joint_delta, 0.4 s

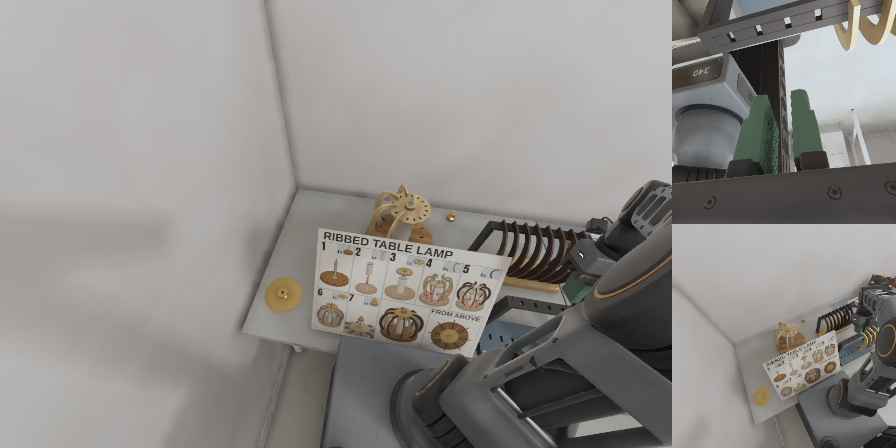R joints 42 3 116 -9 74 -34, 280 -237 279, -26 3 -96, -9 -100 -1, 14. Torso joints 476. Base. Camera 14 179 737, 61 10 -79, 17 -99 0

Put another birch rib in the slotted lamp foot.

R597581507457388401500
